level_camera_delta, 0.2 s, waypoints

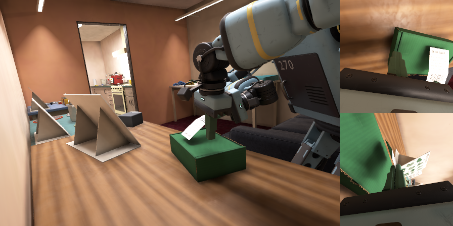R 123 170 671, -95 31 -2, -31 -95 -9, 0. L 94 181 514, -5 99 16, -29 -17 94, 0. Base. Camera 321, -2 21 98, 99 11 0

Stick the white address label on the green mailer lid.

R500518509500499499499 L492500536500500500501 B500500500
